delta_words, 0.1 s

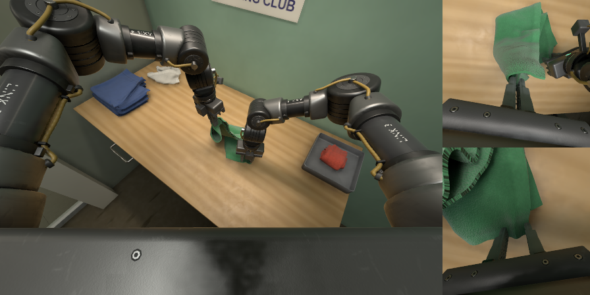R 119 667 362, -1 100 0, 99 1 -16, 32. L -28 484 431, 17 99 -1, 70 -12 -71, 4. Base. Head 0 57. Camera 1533, 0 84 54, 100 0 0

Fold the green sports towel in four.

R left 3 down 2 tipaway 0 close 5 L right 0 tipaway 0 close 3 B500500500
